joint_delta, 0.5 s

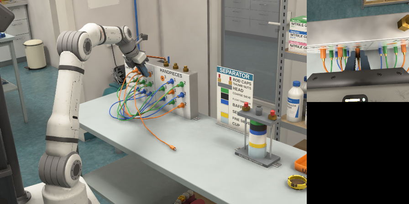R joints -43 22 82 -18 51 38, 569 407 160, 48 12 -87, 24 -97 0, 11. Torso joints 337. Base. Camera -160 -1192 722, 40 84 -37, 89 -45 -6

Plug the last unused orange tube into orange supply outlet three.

R510522477493485496489
